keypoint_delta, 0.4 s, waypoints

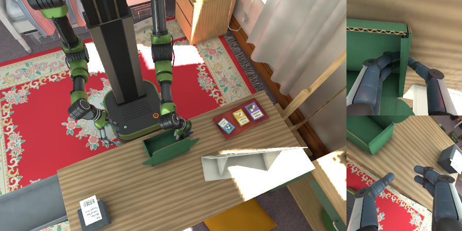R -279 1192 428, 39 73 -56, -44 -39 -81, 40, tips 0 -29 146, 12 28 147, -12 28 147. L 74 1308 476, 6 99 -13, 92 0 39, 5, tips 0 10 144, 12 -13 146, -12 -12 147. Base. Camera 2198, 1 91 42, 100 -1 0

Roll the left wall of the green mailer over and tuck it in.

R500500500502502503498498496t500501500i500500500m500500500 L500501501510499503492499495t500506500i500494500m500494500 B500500500
